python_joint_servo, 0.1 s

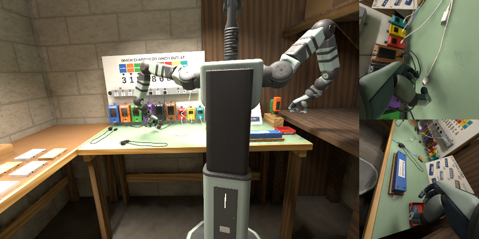R joints 152 36 -46 117 -37 -34 -103, 333 -378 174, 0 0 -100, 42 91 0, 14, tips 14 21 90, 14 58 91, 5 37 62, -9 33 55. L joints 142 65 -55 95 -46 -4 -102, 305 574 52, 15 29 -95, -88 47 0, 17, tips 14 -19 91, 14 -59 91, 5 -36 62, -8 -34 55. Torso joints 829. Base. Camera -885 -40 447, 92 31 -25, 30 -95 -5
right.servo_j([2.657, 0.620, -0.801, 2.041, -0.640, -0.588, -1.806])
right.gripper.move(0.014)
right.move_thumb(0.014, 0.021, 0.090)
right.move_index(0.014, 0.058, 0.091)
right.move_middle(0.005, 0.037, 0.062)
right.move_ring(-0.009, 0.033, 0.055)
left.servo_j([2.481, 1.137, -0.966, 1.651, -0.806, -0.076, -1.784])
left.gripper.move(0.017)
left.move_thumb(0.014, -0.019, 0.091)
left.move_index(0.014, -0.059, 0.091)
left.move_middle(0.005, -0.036, 0.062)
left.move_ring(-0.008, -0.034, 0.055)
torso.move(0.829)
base.move(0.000, 0.000, 0.000)

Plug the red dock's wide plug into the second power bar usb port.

right.move_thumb(0.014, 0.020, 0.091)
left.servo_j([2.452, 1.195, -0.896, 1.696, -0.798, 0.095, -1.952])
left.move_thumb(0.014, -0.018, 0.091)
left.move_middle(0.005, -0.036, 0.063)
left.move_ring(-0.008, -0.034, 0.054)
